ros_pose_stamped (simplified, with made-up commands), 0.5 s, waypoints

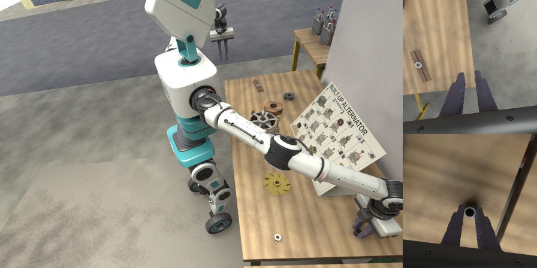R 354 -743 28, 0 0 -100, -29 -96 0, 22. L 360 299 246, 0 0 -100, -93 36 0, 20. Base. Camera -141 -849 887, 15 69 -71, 91 -37 -16
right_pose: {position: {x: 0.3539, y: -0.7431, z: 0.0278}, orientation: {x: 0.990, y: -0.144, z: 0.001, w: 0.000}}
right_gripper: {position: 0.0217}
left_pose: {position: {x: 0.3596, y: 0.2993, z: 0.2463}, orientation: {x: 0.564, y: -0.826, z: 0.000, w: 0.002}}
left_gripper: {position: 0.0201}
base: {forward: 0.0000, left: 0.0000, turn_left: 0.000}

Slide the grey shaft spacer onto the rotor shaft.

right_pose: {position: {x: 0.3400, y: -0.6803, z: 0.0794}, orientation: {x: 0.990, y: -0.144, z: -0.002, w: -0.001}}
right_gripper: {position: 0.0001}
left_pose: {position: {x: 0.3595, y: 0.2995, z: 0.2462}, orientation: {x: 0.564, y: -0.826, z: 0.000, w: 0.002}}
base: {forward: 0.0001, left: -0.0001, turn_left: 0.000}
